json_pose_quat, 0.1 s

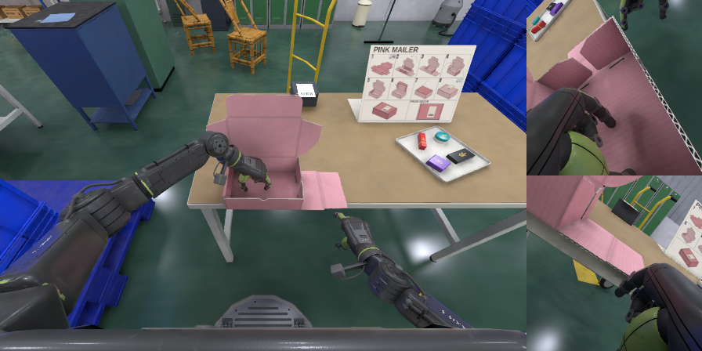R 362 -239 765, 42 9 -90, 91 1 42, 54, tips 15 0 124, 15 94 125, 6 44 74, -10 40 66, -22 39 60. L 491 25 817, 0 0 -100, -6 100 0, 34, tips 15 -14 124, 15 -83 125, 6 -44 72, -10 -41 64, -21 -39 58. Base. Head 0 52. Camera 93 -2 1393, 62 0 -79, 0 -100 0
{"right": {"position": [0.362, -0.239, 0.765], "rotation": [0.120, 0.680, 0.700, 0.183], "gripper": 0.054, "thumb": [0.015, 0.000, 0.124], "index": [0.015, 0.094, 0.125], "middle": [0.006, 0.044, 0.074], "ring": [-0.010, 0.040, 0.066], "little": [-0.022, 0.039, 0.060]}, "left": {"position": [0.491, 0.025, 0.817], "rotation": [0.001, -0.032, 0.999, 0.001], "gripper": 0.034, "thumb": [0.015, -0.014, 0.124], "index": [0.015, -0.083, 0.125], "middle": [0.006, -0.044, 0.072], "ring": [-0.010, -0.041, 0.064], "little": [-0.021, -0.039, 0.058]}, "base": [0.000, 0.000, 0.000], "head": [-0.002, 0.908]}

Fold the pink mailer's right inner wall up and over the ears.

{"right": {"position": [0.385, -0.239, 0.766], "rotation": [0.118, 0.680, 0.700, 0.184], "thumb": [0.015, -0.001, 0.124], "index": [0.015, 0.093, 0.125], "middle": [0.006, 0.043, 0.073], "ring": [-0.010, 0.040, 0.067], "little": [-0.021, 0.039, 0.060]}, "left": {"position": [0.489, 0.028, 0.806], "rotation": [-0.003, -0.031, 1.000, 0.004], "gripper": 0.044, "thumb": [0.015, -0.006, 0.124], "index": [0.015, -0.087, 0.125]}, "head": [0.001, 0.907]}
